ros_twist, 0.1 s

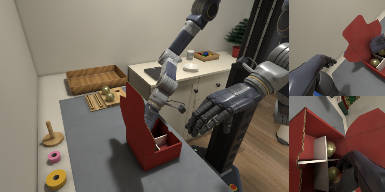R 575 41 43, 33 -29 -90, 69 72 2, 27, tips 15 17 125, 15 74 125, 7 44 67, -10 42 59, -22 41 54. L 489 279 245, 25 0 -97, -93 26 -25, 96, tips 15 12 123, 21 -106 124, 4 -106 125, -13 -107 122, -28 -104 102. Base. Camera 812 503 545, -42 -75 -51, -88 48 3

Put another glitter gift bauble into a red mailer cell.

right_twist: {linear: {x: 0.000, y: 0.000, z: 0.000}, angular: {x: 0.00, y: 0.00, z: 0.00}}
right_gripper: {position: 0.012}
right_thumb: {thumb_x: -0.007, thumb_y: -0.036, thumb_z: 0.004}
right_index: {index_x: -0.003, index_y: 0.024, index_z: 0.004}
right_middle: {middle_x: 0.000, middle_y: 0.000, middle_z: 0.000}
right_ring: {ring_x: 0.000, ring_y: 0.000, ring_z: 0.000}
right_little: {little_x: 0.000, little_y: 0.000, little_z: 0.000}
left_twist: {linear: {x: 0.000, y: 0.000, z: 0.000}, angular: {x: 0.00, y: 0.00, z: 0.00}}
left_gripper: {position: 0.096}
left_thumb: {thumb_x: 0.000, thumb_y: 0.000, thumb_z: 0.000}
left_index: {index_x: 0.000, index_y: 0.000, index_z: 0.000}
left_middle: {middle_x: 0.000, middle_y: 0.000, middle_z: 0.000}
left_ring: {ring_x: 0.000, ring_y: 0.000, ring_z: 0.000}
left_little: {little_x: 0.000, little_y: 0.000, little_z: 0.000}
cmd_vel: {linear: {x: 0.000, y: 0.000}, angular: {z: 0.00}}
